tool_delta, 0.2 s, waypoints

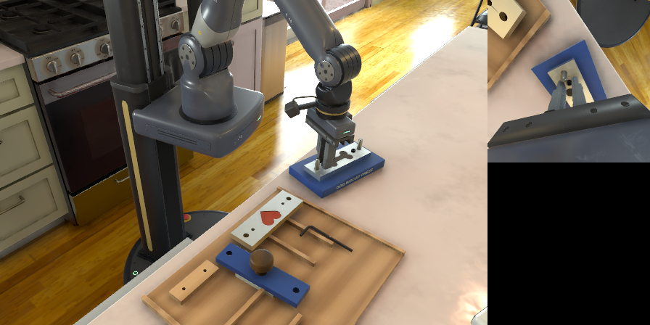R 181 557 773, 0 100 1, -43 0 91, 14. Base. Camera 609, 0 59 81, 100 0 0

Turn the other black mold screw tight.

R500500500500500445509 B500500500
